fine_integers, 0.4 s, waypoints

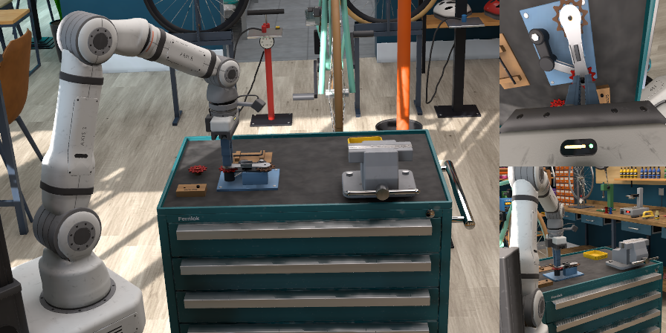R 509 8 72, 0 0 -100, -77 -63 0, 7. Base. Camera -640 -1465 856, 58 71 -40, 75 -66 -6
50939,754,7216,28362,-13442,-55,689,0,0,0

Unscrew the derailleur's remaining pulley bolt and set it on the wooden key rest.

49649,1464,9102,28510,-13164,-53,0,29,0,0
